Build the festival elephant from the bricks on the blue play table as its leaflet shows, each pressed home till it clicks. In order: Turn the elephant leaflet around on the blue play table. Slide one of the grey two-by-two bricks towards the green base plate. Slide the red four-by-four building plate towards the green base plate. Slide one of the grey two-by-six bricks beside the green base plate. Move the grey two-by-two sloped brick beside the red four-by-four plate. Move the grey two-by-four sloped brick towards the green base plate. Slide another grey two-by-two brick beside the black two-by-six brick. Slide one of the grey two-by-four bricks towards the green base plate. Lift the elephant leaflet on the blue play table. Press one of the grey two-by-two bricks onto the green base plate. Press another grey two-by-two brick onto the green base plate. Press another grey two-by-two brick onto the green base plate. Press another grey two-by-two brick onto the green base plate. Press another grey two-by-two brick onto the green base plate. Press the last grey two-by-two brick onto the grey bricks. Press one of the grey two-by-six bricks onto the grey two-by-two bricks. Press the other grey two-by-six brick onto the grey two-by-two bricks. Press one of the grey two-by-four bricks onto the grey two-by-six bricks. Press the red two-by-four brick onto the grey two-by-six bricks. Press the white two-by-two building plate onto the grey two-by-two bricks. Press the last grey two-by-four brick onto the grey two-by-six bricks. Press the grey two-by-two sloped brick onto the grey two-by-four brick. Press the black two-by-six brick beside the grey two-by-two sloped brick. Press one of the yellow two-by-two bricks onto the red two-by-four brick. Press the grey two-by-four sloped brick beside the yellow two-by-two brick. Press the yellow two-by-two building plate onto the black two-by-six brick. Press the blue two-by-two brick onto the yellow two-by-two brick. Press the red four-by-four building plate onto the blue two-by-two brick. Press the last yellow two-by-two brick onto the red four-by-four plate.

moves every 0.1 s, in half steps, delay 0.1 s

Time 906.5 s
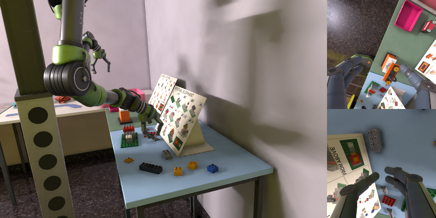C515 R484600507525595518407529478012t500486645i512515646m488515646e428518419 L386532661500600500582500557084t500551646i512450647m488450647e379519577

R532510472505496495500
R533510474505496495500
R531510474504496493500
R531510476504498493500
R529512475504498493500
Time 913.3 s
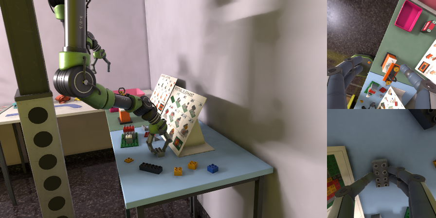C515 R487617501498600499405498470029t500476646i512522647m488522647e426522434 L386532661500600500582500557084t500551646i512450647m488450647e379519577

Rt500510497i500491497m500493498
Rt500521492i500484494m500487495
Rt500527489i500479492m500482493
Rt500525489m500481493
Rt500524490i500479492
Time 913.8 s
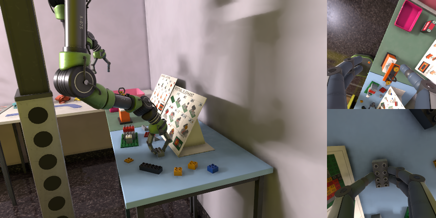C515 R487617501498600499405498470025t500478644i512521647m488521646e426522434 L386532661500600500582500557084t500551646i512450647m488450647e379519577

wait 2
R500490498
R500478498
R500460498
R496448499
R483436514500504500500
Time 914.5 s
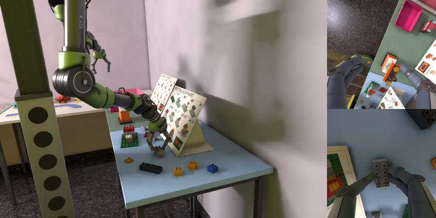C515 R487614501498600499405498470025t500478644i512521647m488521646e425521433 L386532661500600500582500557084t500551646i512450647m488450647e379519577

R465432533500506500500
R440432561500508500500
R419438585499508502500
R403448603499510502500
R391462614499510504500
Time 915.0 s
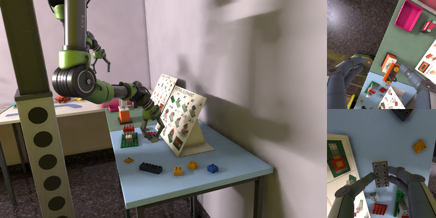C515 R476599512498600499403498475025t500478644i512521647m488521646e432522431 L386532661500600500582500557084t500551646i512450647m488450647e379519577

R386478619501510504500
R384490620501510504500
R394502609501510504500
R407512594499510504500
R430518568
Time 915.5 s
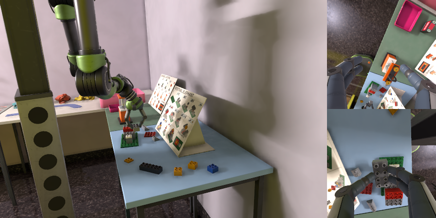C515 R453596537496600499402496482025t500478644i512521647m488521646e438524451 L386532662500600500582500557084t500551646i512450647m488450647e379519577

R451520546499506502500
R475514524
hold
R496500501502500501500
hold
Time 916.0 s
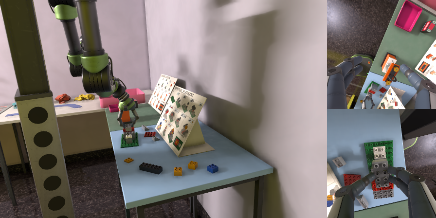C515 R445599546495600498401495485025t500478644i512521647m488521646e437524460 L386532661500600500582500557084t500551646i512450647m488450647e379519576

hold
hold
hold
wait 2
R500504498500502500500
R500508498500504500500
